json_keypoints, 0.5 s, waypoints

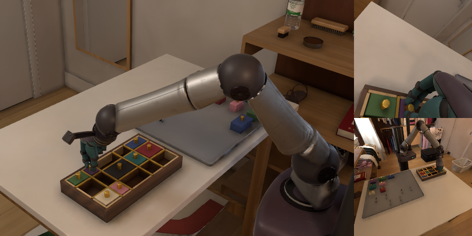R 626 192 64, -1 2 -100, 87 -50 -2, 7, tips 15 35 124, 23 57 125, 6 57 125, -10 41 61, -22 40 54. Base. Camera -55 990 880, 39 -75 -53, -87 -50 6
{"arm": {"points": [627.2, 189.9, 184.3, 614.1, 198.5, 64.5, 637.7, 185.0, 64.1], "thumb": [14.6, 34.9, 124.4], "index": [23.5, 57.2, 125.4], "middle": [6.3, 56.9, 125.3], "ring": [-9.8, 41.4, 60.6], "little": [-21.7, 40.3, 54.3]}, "base": [0.0, 0.0, 0.000]}

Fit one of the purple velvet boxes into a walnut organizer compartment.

{"arm": {"points": [623.8, 180.8, 205.6, 607.9, 191.4, 86.1, 635.6, 175.3, 85.3], "thumb": [14.6, 31.6, 124.1], "index": [23.7, 60.6, 125.3], "middle": [6.4, 60.1, 125.1], "ring": [-9.9, 41.8, 60.2], "little": [-21.5, 40.4, 54.3]}, "base": [0.1, 0.0, 0.000]}
